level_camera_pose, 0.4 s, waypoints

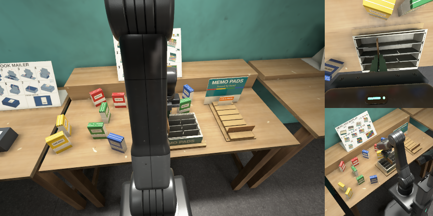R 21 561 522, 0 100 0, 99 0 11, 2. Base. Head -6 44. Camera 698, 0 70 72, 100 0 0
R505640381500600500599500511002 B500500500 E500500

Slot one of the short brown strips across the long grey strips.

R505649380500600500599500511000
